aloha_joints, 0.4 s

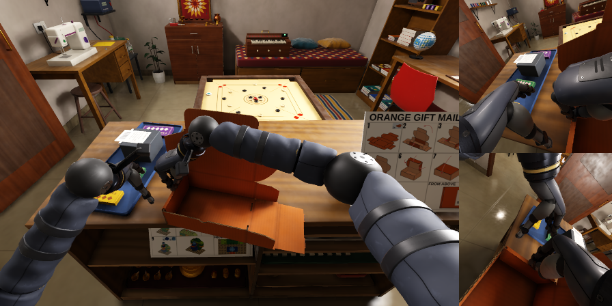R joints 80 3 -84 71 86 -56 -13, 539 163 90, 0 0 -100, 20 98 0, 0, tips 12 47 122, 21 49 125, 4 52 126, -13 47 122, -27 49 109. L joints 24 35 -17 124 21 -96 67, 533 243 101, 20 -28 -94, -85 -52 -3, 96, tips 15 12 123, 21 -106 124, 4 -106 125, -13 -107 122, -28 -104 102. Torso joints 614. Base. Head 0 40. Camera 134 0 555, 77 0 -64, 0 -100 0
[0.427, 0.617, -0.302, 2.171, 0.368, -1.674, 1.171, 1.00, 0.015, 0.012, 0.123, 0.021, -0.106, 0.124, 0.004, -0.106, 0.125, -0.013, -0.107, 0.122, -0.028, -0.104, 0.102, 1.393, 0.048, -1.462, 1.239, 1.503, -0.974, -0.227, 0.00, 0.012, 0.047, 0.122, 0.021, 0.049, 0.125, 0.004, 0.052, 0.126, -0.013, 0.047, 0.122, -0.027, 0.049, 0.109, 0.614, 0.000, 0.000, 0.000, 0.001, 0.698]

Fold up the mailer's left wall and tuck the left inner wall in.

[0.430, 0.616, -0.303, 2.168, 0.371, -1.673, 1.168, 1.00, 0.015, 0.012, 0.123, 0.021, -0.106, 0.124, 0.004, -0.106, 0.125, -0.013, -0.107, 0.122, -0.028, -0.104, 0.102, 1.437, 0.203, -1.468, 1.447, 1.471, -0.964, -0.058, 0.15, 0.015, 0.033, 0.124, 0.021, 0.060, 0.126, 0.003, 0.061, 0.126, -0.013, 0.061, 0.122, -0.027, 0.063, 0.110, 0.614, 0.000, 0.000, 0.000, 0.000, 0.698]
